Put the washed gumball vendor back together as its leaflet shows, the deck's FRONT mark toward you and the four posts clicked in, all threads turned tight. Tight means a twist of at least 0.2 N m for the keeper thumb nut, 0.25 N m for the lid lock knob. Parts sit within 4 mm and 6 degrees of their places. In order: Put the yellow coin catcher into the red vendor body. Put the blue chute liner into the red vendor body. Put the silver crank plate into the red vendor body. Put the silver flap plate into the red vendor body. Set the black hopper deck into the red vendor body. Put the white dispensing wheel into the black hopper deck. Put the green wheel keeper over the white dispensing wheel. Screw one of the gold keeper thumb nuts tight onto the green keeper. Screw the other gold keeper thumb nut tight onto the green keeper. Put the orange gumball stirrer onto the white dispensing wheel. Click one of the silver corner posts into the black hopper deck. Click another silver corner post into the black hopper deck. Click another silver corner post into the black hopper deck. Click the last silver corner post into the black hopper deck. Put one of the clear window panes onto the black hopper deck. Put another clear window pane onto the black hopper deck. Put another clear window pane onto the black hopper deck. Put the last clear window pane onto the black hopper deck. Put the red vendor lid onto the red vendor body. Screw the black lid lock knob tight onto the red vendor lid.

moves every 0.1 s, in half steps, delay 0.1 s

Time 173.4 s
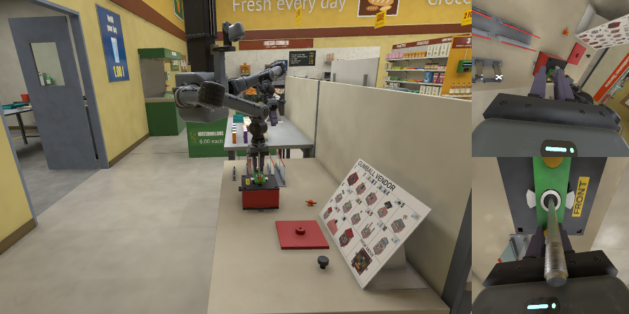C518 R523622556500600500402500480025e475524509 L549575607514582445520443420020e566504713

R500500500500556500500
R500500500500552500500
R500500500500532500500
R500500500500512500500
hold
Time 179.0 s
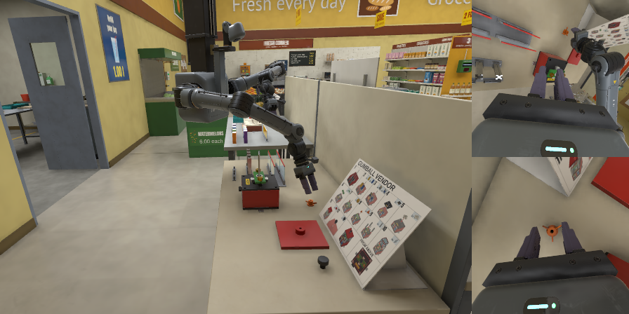C518 R584640529530589466426500433045e504537536 L549575607514582445520443420020e566504713

hold
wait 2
R500508500
R498518501
R499532503
R499544503
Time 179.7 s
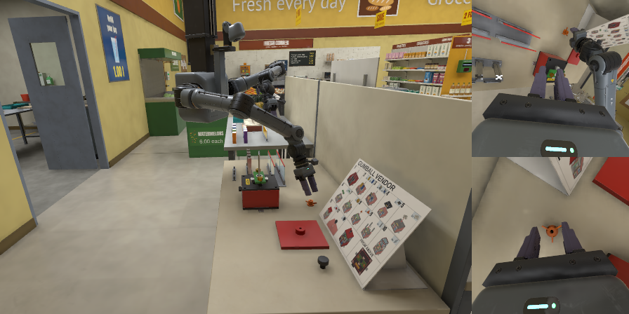C518 R584643529530589466426500433045e504539536 L549575607514582445520443420020e566504713

R499544503
R499540503e497540506
R500530500
R499518498
R502506499
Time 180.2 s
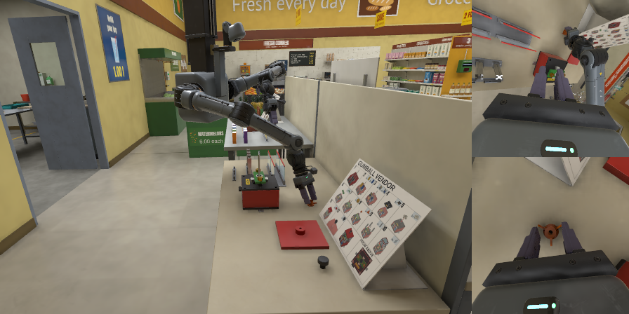C518 R584654530530589466426500433045e504548539 L549575607514582445520443420020e566504713

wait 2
R498500501500500500460
R500500500500500500460
R500500500500500500460
hold
R500500500500500500464
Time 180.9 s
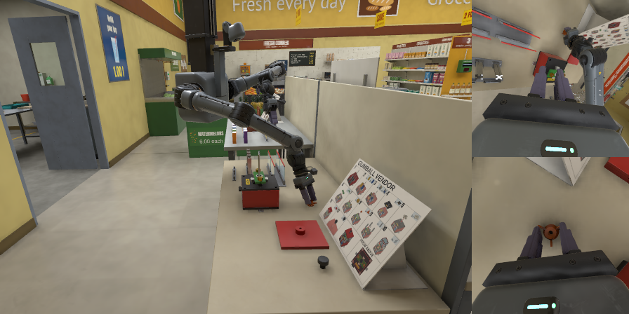C518 R584654530530589466426500433029e504549539 L549575607514582445520443420020e566504713

hold
hold
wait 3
R495484503
R490464506
R476438507500496500500
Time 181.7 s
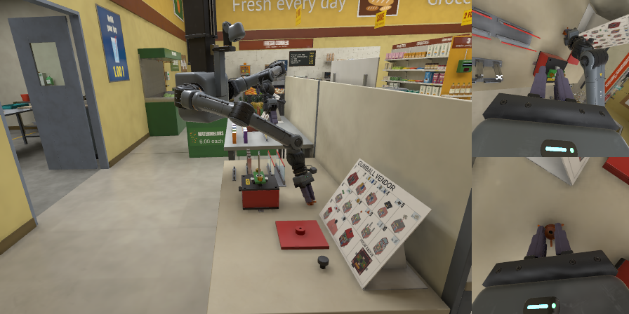C518 R583650531530589466426500433021e503546537 L549575607514582445520443420020e566504713

R461420509500492500500
R448412509500490500500
R440412512501486502500
R440412512501486502500e448432449
R440410512501486502500e444432456
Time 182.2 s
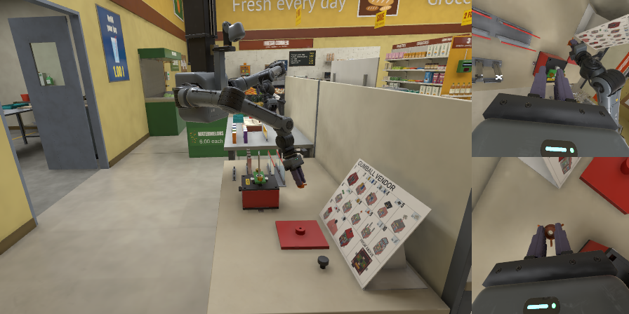C518 R570629533534589470433500426021e494531523 L549575607513582445520443420020e566504713

R440412512501486502500e443438461
R437412511498486501500e442442467
R437412511498486501500e439446471
R437412511501486502500e433450472
R437412511501486502500e431452477
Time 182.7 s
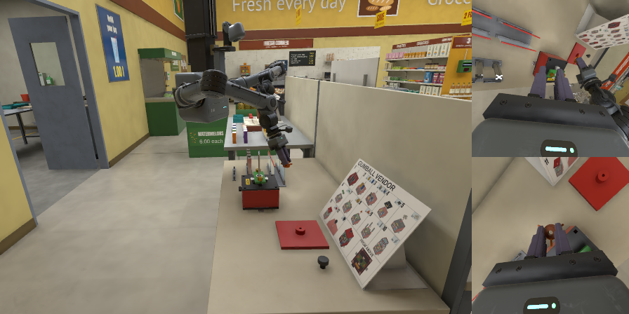C518 R553604537538589474444500417021e477514512 L549575607513582445520443420020e566504714

R435414512499486503500
R432422514501486502500
R427436514501484502500
R423466515501482502500
R425496514501484502500
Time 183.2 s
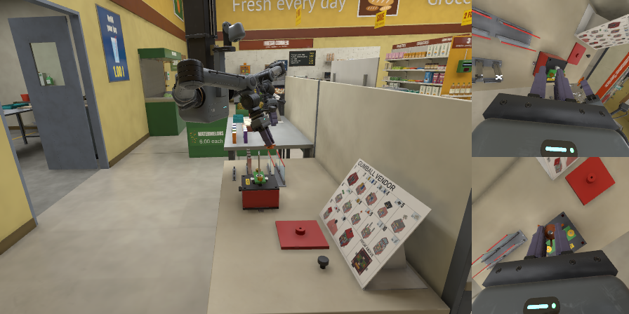C518 R534583540541589480456500410021e456504506 L549575607513582445520443420020e566504714

R446514510500488500500
R472518507498494501500
R490512503
R498504501
hold
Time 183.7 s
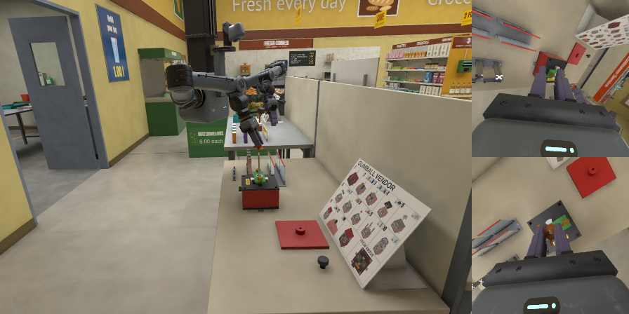C518 R524586542542589483463499407021e446507503 L549575607514582445520443420020e566504713

hold
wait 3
R500502500
R500504500
R500510500502500499500e497500499
R498514501
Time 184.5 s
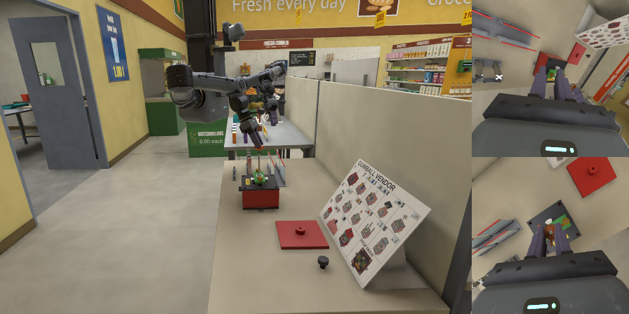C518 R524587542542589483463499407021e447507503 L549575607514582445520443420020e566504713

R498518501
R500522500
R500520500
R500518500
R500514500
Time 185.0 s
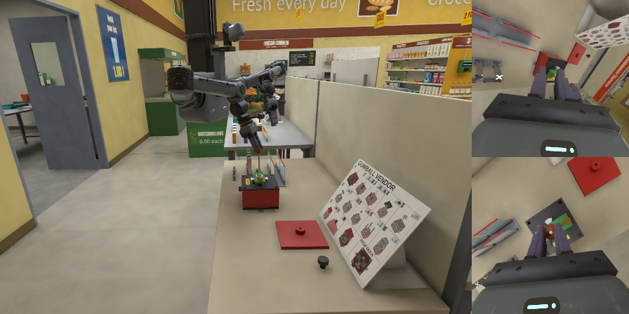C518 R524592542542589483463500407021e447509502 L549575607514582445520443420020e566504713

R500508500
hold
hold
hold
R500510500
R500526500
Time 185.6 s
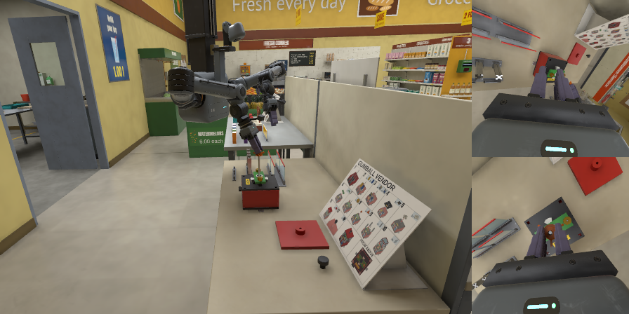C518 R524594542542589483463500407021e448511502 L549575607514582445520443420020e566504713

R500548500
R500564500
R500576500e517534497
R500576500
R500562500
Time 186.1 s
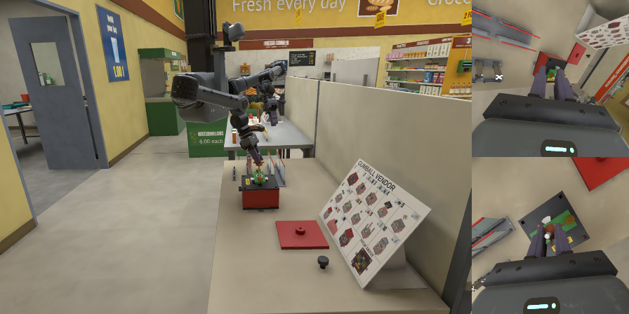C518 R524610542542589483463500407021e452520501 L549575607514582445520443420020e566504713

R500546500
R500528500
R498514501
hold
hold
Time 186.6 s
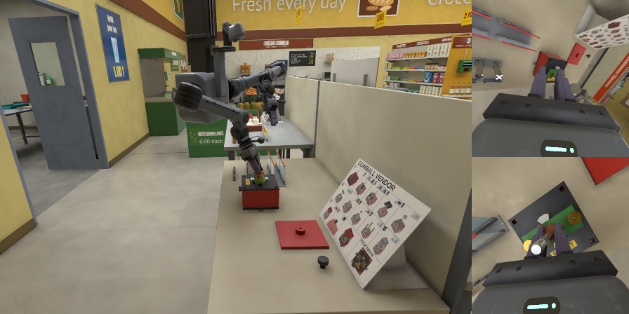C518 R524620542542589483463500407021e453524501 L549575607514582445520443420020e566504713

R500500500
hold
R500500500500500500515
hold
hold
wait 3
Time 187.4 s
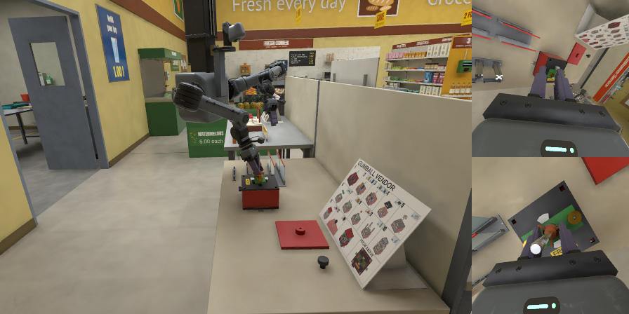C518 R524620542542589483463500407036e453524501 L549575607514582445520443420020e566504713

R500498500 L501498502
R494486501 L506494510
R487470505 L512486525
R482444508 L523472547
R482418508e481452504 L532462567
R488402507e478442506 L538456577
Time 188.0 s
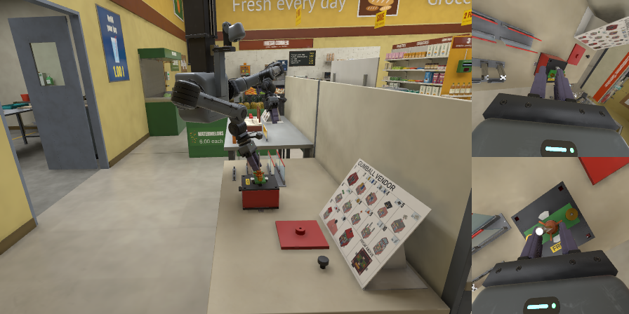C518 R520610544542589484463500407036e449518501 L553570615514582445520443420020e561505728

R497400506e483442510 L539452579
R507410519500506504500e514436517 L538454577
R518426538502512508500e553418536 L536458570
R530448564504518511500e591404561 L528468553
R538466582505524513500e610400586 L518482531
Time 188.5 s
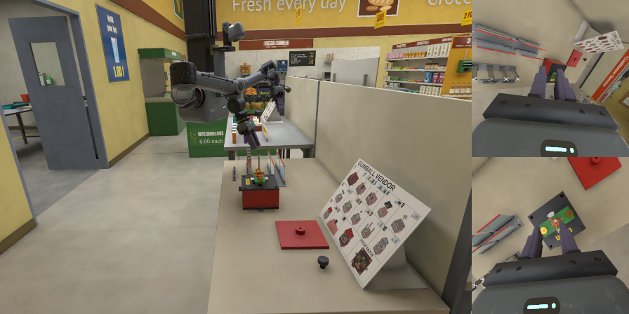C518 R521588549539590483459500409036e452503505 L562559634514582444520443420020e551510747

R541474592508526514500e605420594 L509492516
R541476594511526515500e587438595
R537478592511526515500e573450594
R536480586509524511500e562472580
R527486563507518508500e544490553
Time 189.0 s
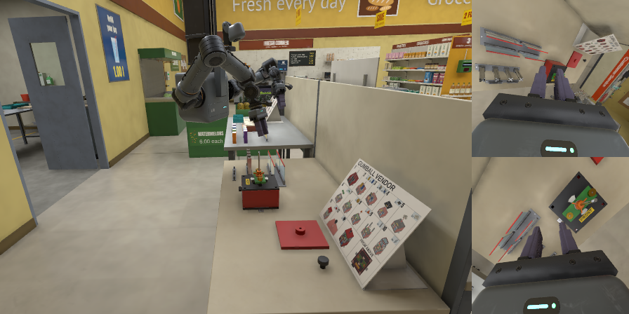C518 R533579576521596482436500423036e482481535 L564556639513582445520443420020e548512750

R516492539505510504500
R507496517504504502500
hold
R500500500500500500500
hold
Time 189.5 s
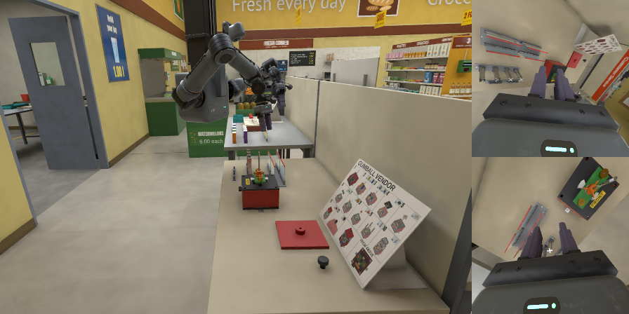C518 R536577583517597484431500428036e485481539 L564556639514582445520443420020e548511750

B500501500
B496508502
B488521504
B480534506
B476542508
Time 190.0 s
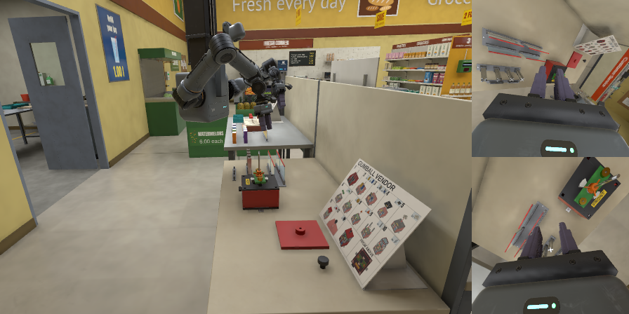C518 R536577590517597484431500427036e486481549 L564556646514582445521443420020e547511761

B476542509
B479537507
B485526505
B493512502
hold
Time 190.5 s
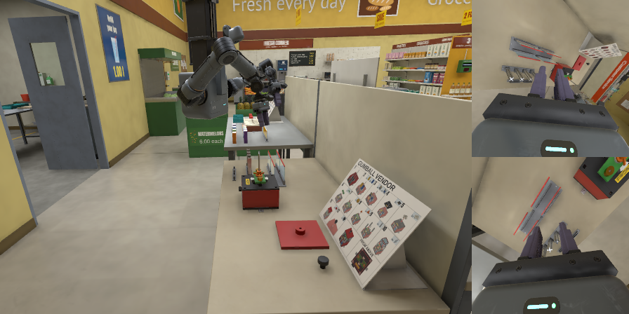C518 R536578615517597485433500426036e487481569 L563556672515582445523443421020e543512782

hold
hold
hold
hold
hold
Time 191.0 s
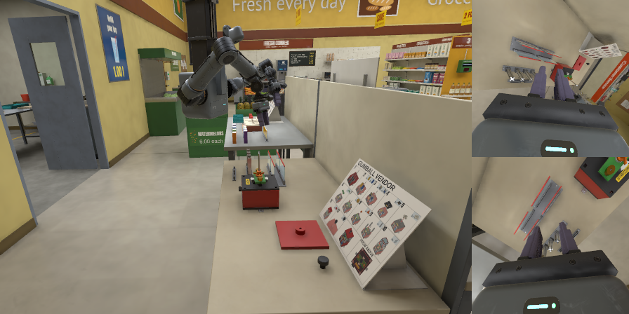C518 R536578615517597485433500426036e487481569 L563556671515582445523443421020e543511782

R496510500501496502500
R488522503502488503503
R480538505505480504500
R473554506506472506500
R468564505505468509500
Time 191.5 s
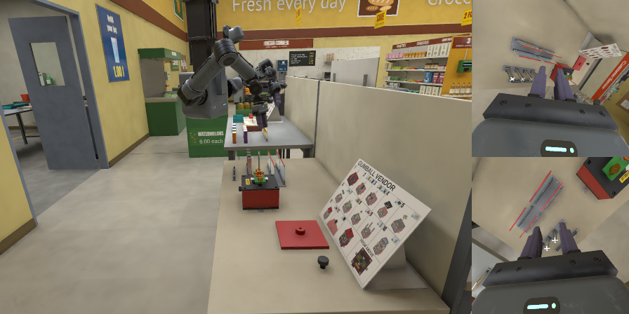C518 R533582616516598488440500420036e487483567 L563556671515582445523443421020e543511782

R465566507506466510500
R465566507506464510500e513534486
R464568505503464510500
R464568505503466510500
R466566506503466510500
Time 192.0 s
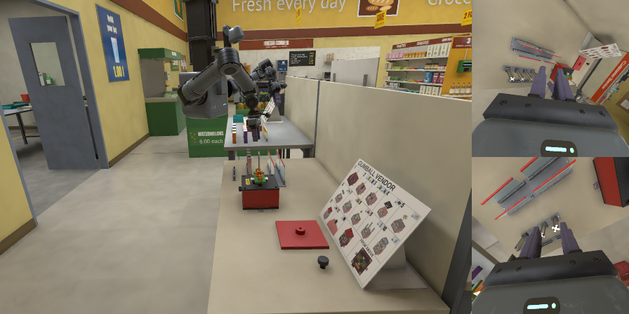C518 R524601617510599497470500405039e491493562 L563556671515582445523443421020e543511782

R466562506502466511500
R467558503502470511500
R476544502501478506500
R485526502500486504500e510514506
R494512501e506500506
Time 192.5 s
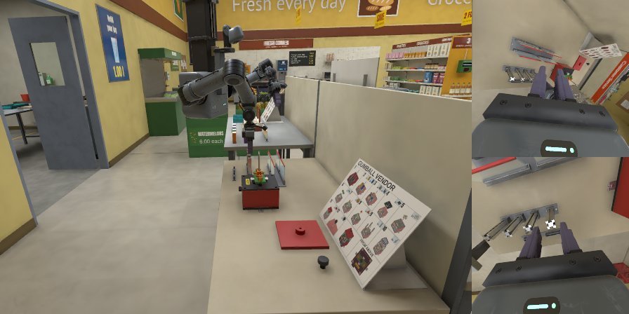C518 R515617618501600500499500400039e497504561 L563556672515582445523443421020e543511782

R500504500500498500500
hold
hold
hold
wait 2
R500512500
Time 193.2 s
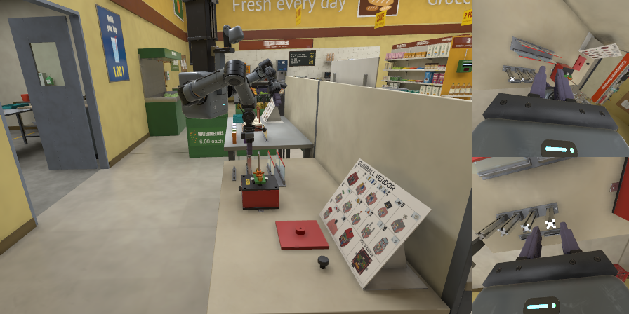C518 R514619618500600500502500400039e497505562 L563556671515582445523443421020e543511782

R500528500
R498542501
R500548500500500500500
R500542500
R500528500
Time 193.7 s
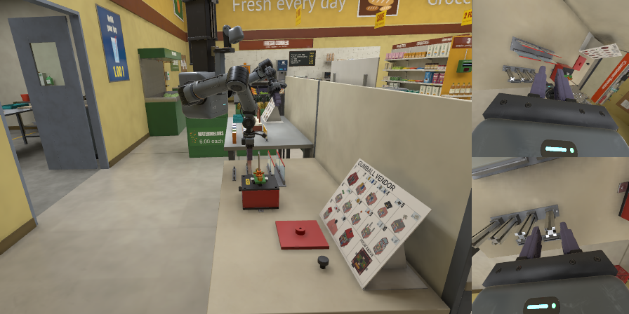C518 R514629618500600500502500400039e500511563 L563556672515582445523443421020e543511782

R500512500
hold
hold
R500500500500500500461
hold
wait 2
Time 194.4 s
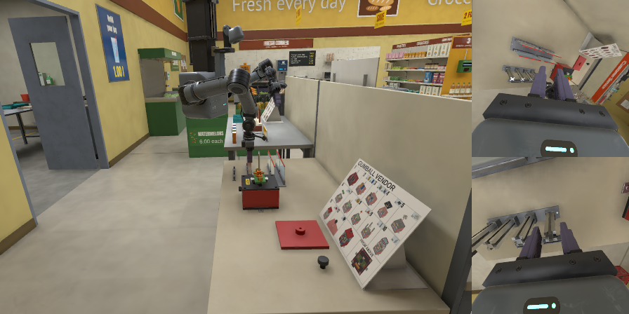C518 R514631618500600500502500400039e501514563 L563556671515582445523443421020e543511782

hold
hold
hold
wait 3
R500486500
R501466497
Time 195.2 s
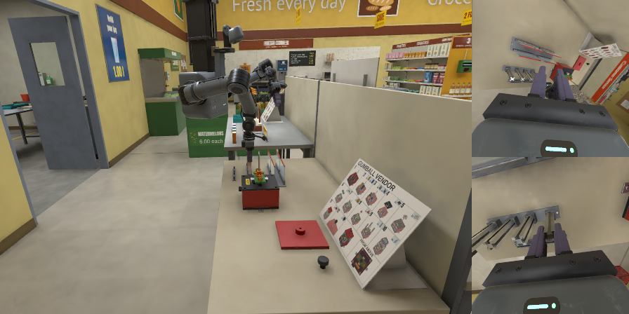C518 R514631618500600500502500400020e501514563 L563556671515582445523443421020e543511782

R503442489e476452491
R506424478e461438481
R514426453e446444467
R520436431e434454455
R524442417e430462455
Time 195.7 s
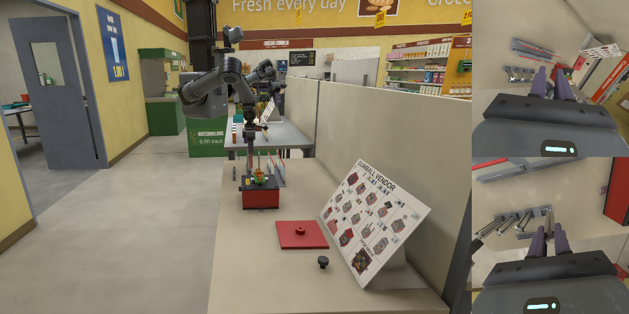C518 R516614611500600500502500400020e492502558 L563556672515582445523443421020e543512782

R526446413
R525448412e434488457
R525446412e438502457
R527446411e445496469
R526448409e453486483
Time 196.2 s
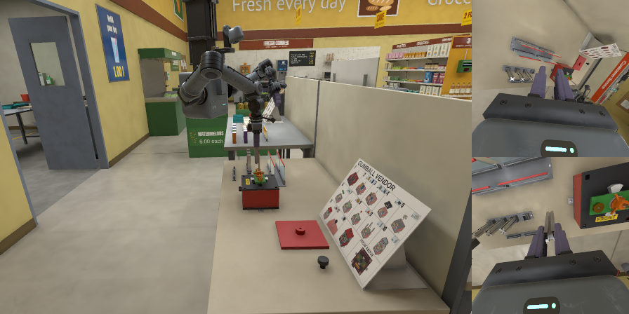C518 R523598586500600500502500400020e473496545 L563556671515582445523443421020e543511782

R526454409e462486490
R528460408e473490493
R529472402e483496494
R530486400e494500497
R529498398e502508496
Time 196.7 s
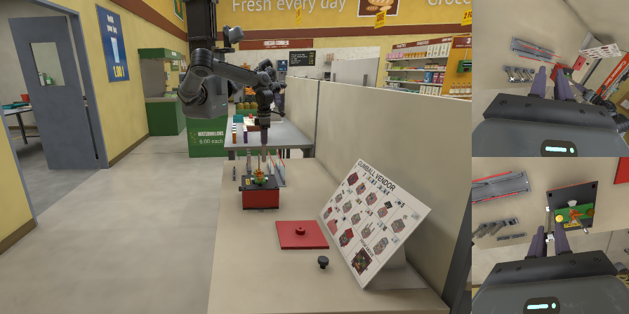C518 R532588557500600500502500400020e463494541 L563556671515582445523443421020e543512782

R528504401e511526491
R527522403
R526540409
R524552421e528548493
R520556435e528552493
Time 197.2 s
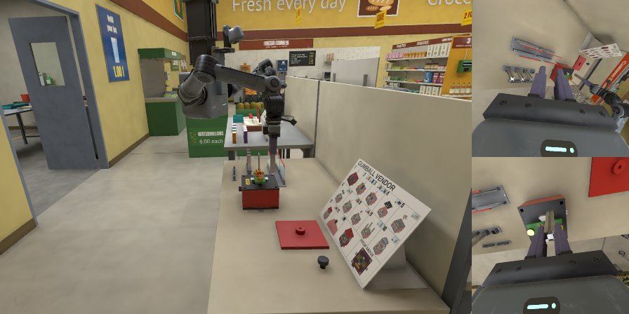C518 R539595531500600500502500400020e469503540 L563556671515582445523443421020e543512782

R512548461e519544493
R506534483e508534493
R501518495
hold
hold
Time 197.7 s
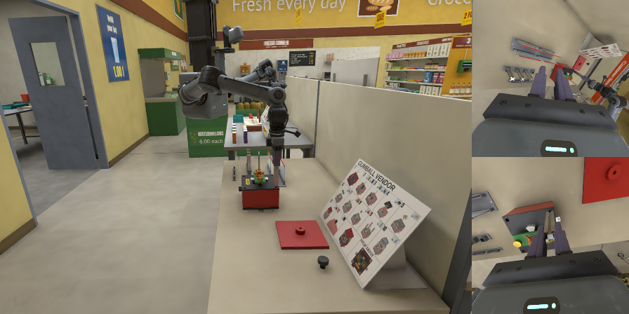C518 R541603525500600500502500400020e472510539 L563556671515582445523443421020e543512782

R502500499
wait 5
R500500500
R501504502500502500500
R501508502
R500510500
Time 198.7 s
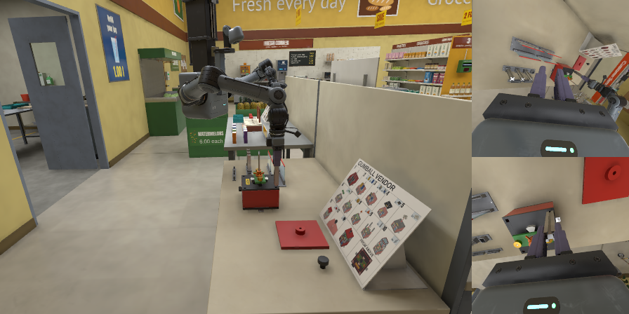C518 R541604525500600500501500400020e472511539 L563556671515582445523443421020e543512782

R500512500
R498516501
R500518500
R500518500
R500520500
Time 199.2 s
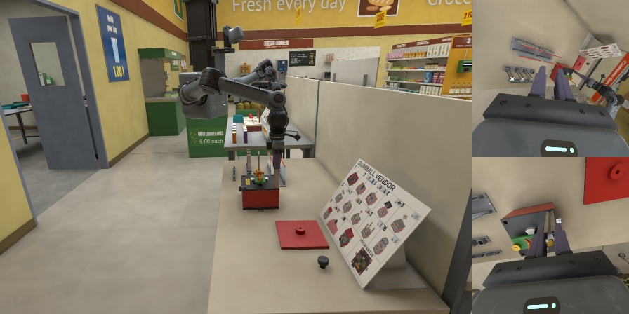C518 R541607525500600500501500400020e473512539 L563556671515582445523443421020e543512782

R498522501
R497522502
hold
hold
R497512502
R497504502
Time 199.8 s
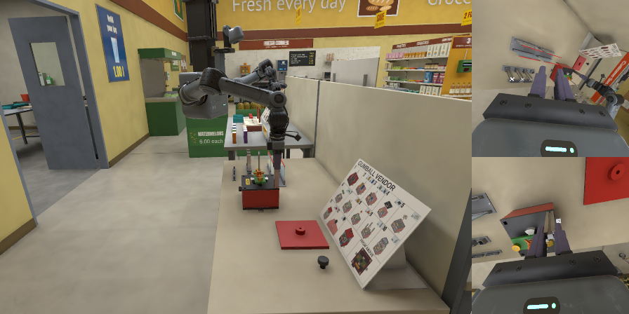C518 R541607525500600500501500400020e473513538 L563556671515582445523443421020e543512782

R499500503
R499496503
hold
hold
R499498503
R499500503500500500512
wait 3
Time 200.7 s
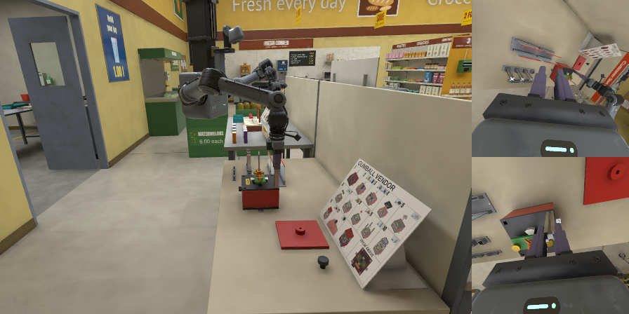C518 R541607525500600500501500400020e472513538 L563556671515582445523443421020e543512782

hold
R500500500
hold
hold
hold
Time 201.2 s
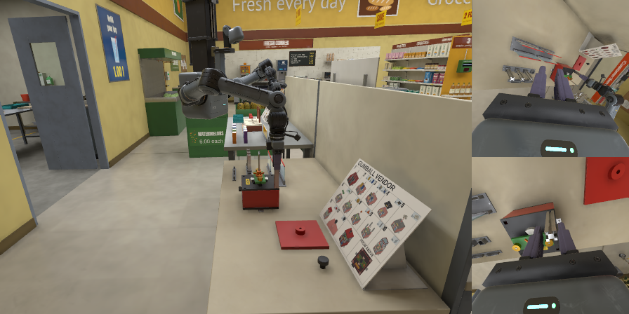C518 R541607525500600500501500400032e472513538 L563556671515582445523443421020e543512782

R500486500
R499468503
R496452514
R492446530
R486460559
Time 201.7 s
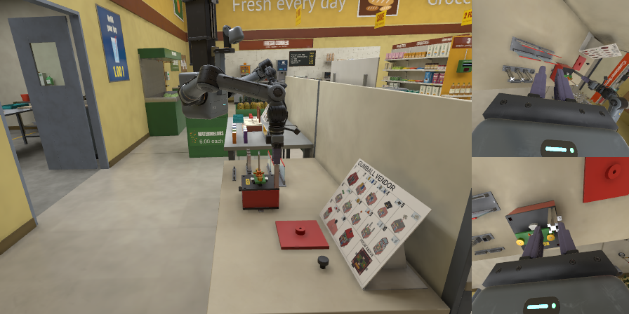C518 R540599528500600500501500400032e471509538 L563556671515582445523443421020e543512782

R480484585501500502506
R474502598
R476512602e491496496
R475520600e500498500
R475524600
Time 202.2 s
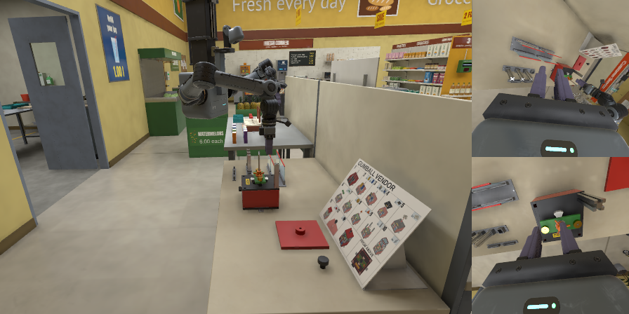C518 R534597552500600500501500400038e466506537 L563556671515582445523443421020e543511782

R473528601
R476528602
R478528601
R476526602
R473526601e547506526
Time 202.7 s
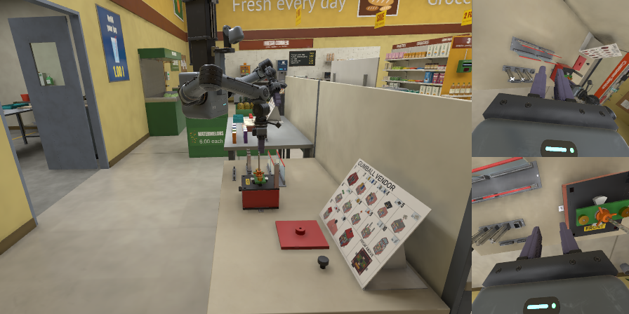C518 R527605581500600500501500400038e472509539 L563556671515582445523443421020e543511782

R475526600500498500500e553504532
R477526599e559510538
R475526600e562516543
R475526600e566520550
R475528600e567518560
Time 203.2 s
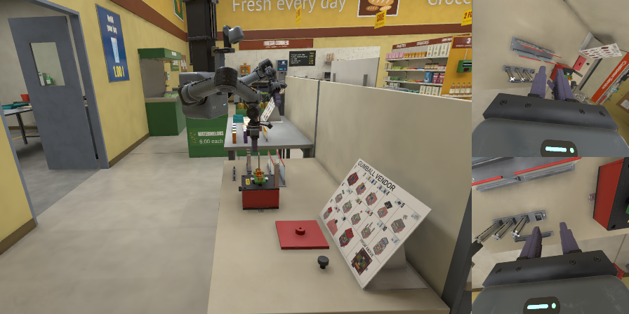C518 R519613612500600499501499400038e491512552 L563556671515582445523443421020e543511782

R476526597
R478524589
R484516565
R491510540
R496504516
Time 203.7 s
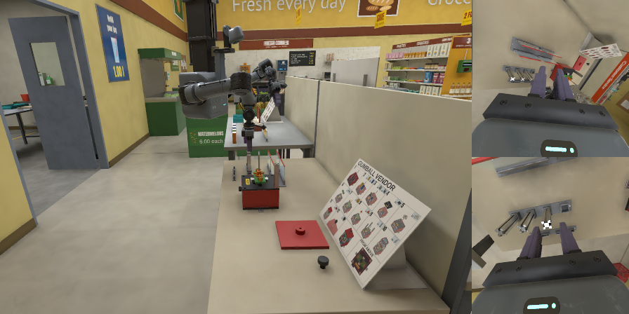C518 R514618632500600499501499400038e504517566 L563556672515582445523443421020e543512782

R499502505
R500500500
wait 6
R499500498
hold
hold
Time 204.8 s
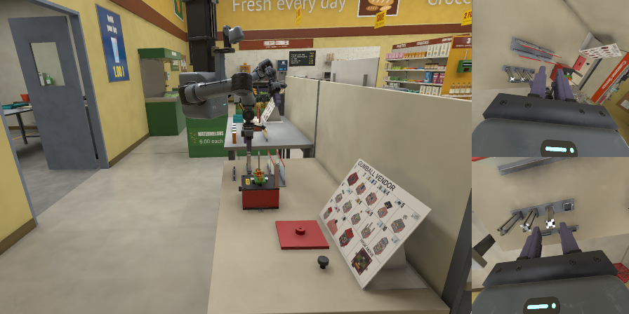C518 R514619633500600500501500400038e505517568 L563556671515582445523443421020e543512782

hold
R500514500
R501530502
R501544502
R500548500
R500540500
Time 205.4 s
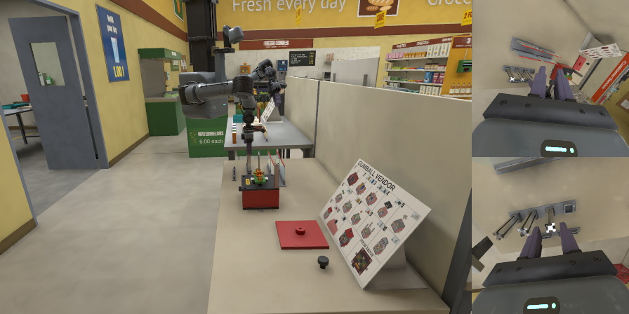C518 R514625633500600500501500400038e506522568 L563556671515582445523443421020e543512782

R500528500502500499500
R500514500
hold
R500500500
R500500500500500500463
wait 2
